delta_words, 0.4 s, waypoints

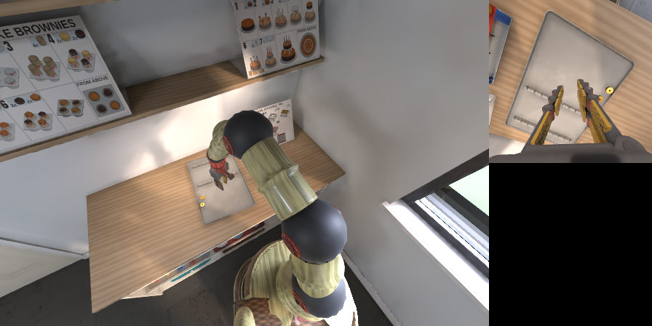R -120 911 480, 1 100 0, -60 0 -80, 31. Base. Camera 1865, 0 83 56, 100 0 0

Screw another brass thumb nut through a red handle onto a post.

R left 108 down 12 near 28 ccw 42 B500500500
